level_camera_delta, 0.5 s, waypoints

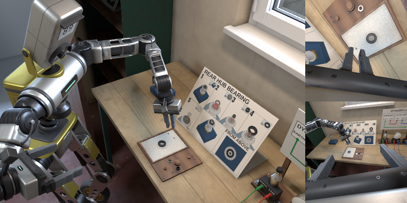R -222 578 452, 70 26 67, 71 -10 -70, 110. L 77 899 889, 17 97 -17, -93 22 31, 15. Base. Camera 1019, 0 65 76, 100 0 0

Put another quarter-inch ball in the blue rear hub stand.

R500500500 L507562346480499529500 B500500500
